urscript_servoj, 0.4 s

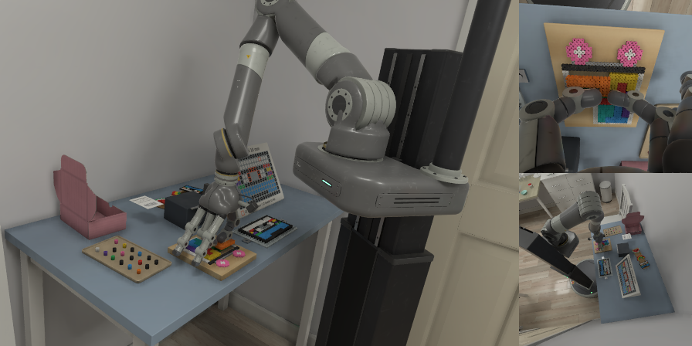R joints 78 54 37 144 77 -35 -146, 296 -177 46, 4 0 -100, 81 58 3, 7, tips 0 -17 158, 30 111 168, 0 13 160, -30 115 165. Torso joints 855. Base. Camera 564 683 527, -37 -88 -29, -93 35 13
servoj([1.3646, 0.9367, 0.6541, 2.5078, 1.3367, -0.6096, -2.5419])
rq_move(243)
set_thumb([0.000, -0.017, 0.158])
set_index([0.030, 0.111, 0.168])
set_middle([0.000, 0.013, 0.160])
set_ring([-0.030, 0.115, 0.165])
set_torso([0.855])
set_base([0.000, 0.000, 0.0000])

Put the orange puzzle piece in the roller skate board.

servoj([1.3605, 0.9559, 0.6467, 2.5068, 1.3052, -0.6314, -2.5050])
rq_move(255)
set_thumb([0.000, -0.016, 0.157])
set_index([0.030, 0.110, 0.168])
set_middle([0.000, 0.010, 0.159])
set_ring([-0.030, 0.117, 0.164])
set_base([0.000, 0.000, -0.0001])
